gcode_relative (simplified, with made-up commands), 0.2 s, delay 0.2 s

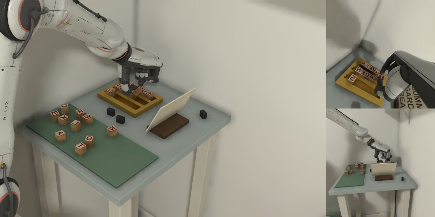R 731 76 56, 12 0 -99, 97 -20 12, 7, tips 24 46 155, 25 85 157, 9 64 90, -14 60 80, -31 59 72. Camera -270 -539 769, 74 38 -55, 49 -87 6

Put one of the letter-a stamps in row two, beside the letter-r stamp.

G91 G1 X0.0 Y0.0 Z0.0 A0.0 B0.0 C0.0 S0.0
